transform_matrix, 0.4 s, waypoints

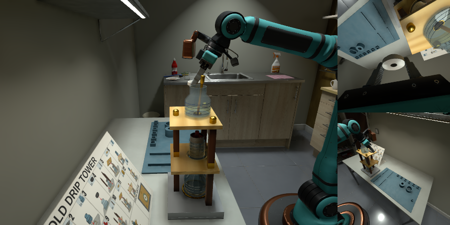R 650 132 411, 49 -3 -87, 5 100 0, 55. Camera 586 912 562, 20 -92 -33, -98 -21 -2
matrix: -0.869 0.050 0.493 0.650 0.042 0.999 -0.026 0.132 -0.493 -0.002 -0.870 0.411; gripper: 0.055

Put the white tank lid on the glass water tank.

matrix: -0.869 0.048 0.493 0.621 0.043 0.999 -0.021 0.265 -0.493 0.003 -0.870 0.510; gripper: 0.051
